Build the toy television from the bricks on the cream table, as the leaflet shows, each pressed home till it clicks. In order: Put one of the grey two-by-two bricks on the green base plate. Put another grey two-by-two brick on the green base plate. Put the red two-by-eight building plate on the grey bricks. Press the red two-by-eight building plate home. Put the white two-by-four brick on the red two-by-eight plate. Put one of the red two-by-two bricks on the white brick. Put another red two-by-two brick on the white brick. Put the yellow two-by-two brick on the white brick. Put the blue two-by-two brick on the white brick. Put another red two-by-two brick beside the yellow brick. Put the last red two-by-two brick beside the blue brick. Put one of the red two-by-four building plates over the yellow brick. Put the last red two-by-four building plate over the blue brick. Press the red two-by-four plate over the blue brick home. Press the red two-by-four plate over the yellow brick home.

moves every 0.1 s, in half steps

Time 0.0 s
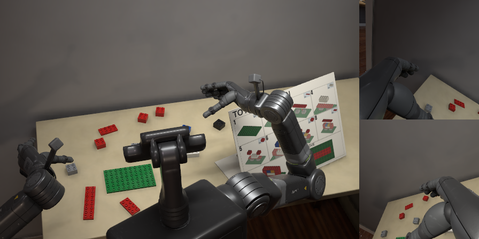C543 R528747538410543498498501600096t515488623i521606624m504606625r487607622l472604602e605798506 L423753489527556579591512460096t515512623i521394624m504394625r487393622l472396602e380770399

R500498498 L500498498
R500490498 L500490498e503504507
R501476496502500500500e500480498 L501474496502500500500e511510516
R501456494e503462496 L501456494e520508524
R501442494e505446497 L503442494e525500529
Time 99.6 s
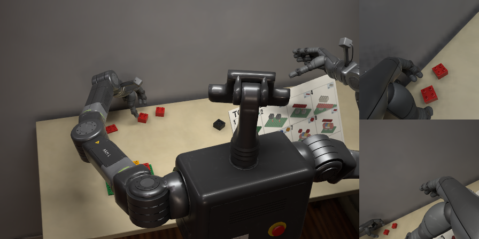C543 R594730564413543523526501597096t515488623i521606624m504606625r487607622l472604602e659779508 L474811602532594493478500402060t515491624i524416625m506416625r490460566l479460559e448758504

L517518512
hold
hold
hold
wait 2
L498498496
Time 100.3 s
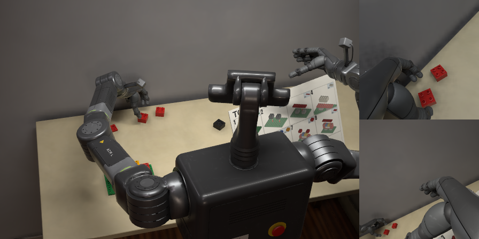C543 R594730564413543523526501597096t515488623i521606624m504606625r487607622l472604602e659779508 L476813603532595493479500402060t515491624i524416625m506416625r490460566l479460559e452759506

L497496494
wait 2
L500498498
hold
L500502498t500496500i500503500m500503500
L502518498t500494500i500505500m500505500
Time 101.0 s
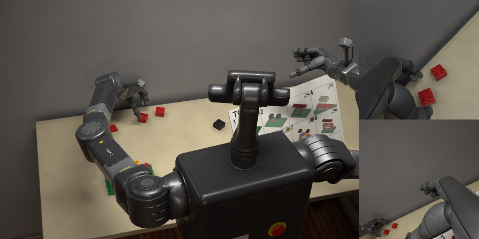C543 R594730564413543523526501597096t515488623i521606624m504606625r487607622l472604602e659779508 L476813603532595493479500402056t515489624i524417625m506418625r490460566l479460559e451759506

L504534498500502500500t500494500i500505500
L504540498t500495500i500505500m500505500
L502532498i500505500m500505500
L500520496t500497500i500505500m500505500
L498506496500500500500t500497500i500505500m500505500
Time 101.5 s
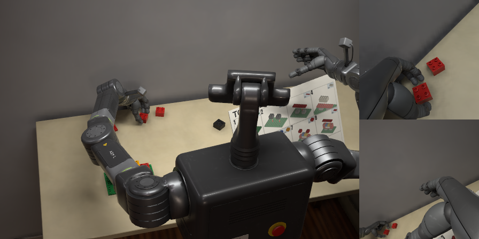C543 R594730564413543523526501597096t515488623i521606624m504606625r487607622l472604602e659779508 L477821603532595493478500403041t515482624i524426625m506426625r490460566l479460559e454763506

L498498498t500497500i500505500m500505500
Lt500497500i500505500m500505500
Lt500497500i500505500m500505500
Lt500497500i500505500m500505500
L500498498t500497500i500505500m500505500
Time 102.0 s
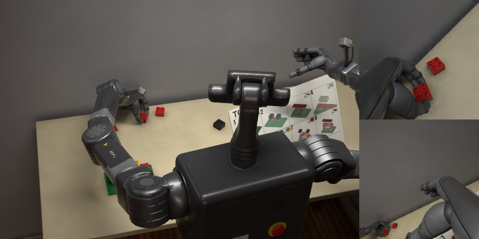C543 R594730564413543523526501597096t515488623i521606624m504606625r487607622l472604602e659779508 L476821603532595493478500403030t515478624i524433626m506433625r490460566l479460559e455763507

Lt500501500i500505500m500505500
Lt500493499i499504499m500503499
Lt502475493i498511496m499509495r500499498l500500498
Lt504459484i497517493m499516492r500500497
Lt505457482i497520492m499518491r500500497l501500497
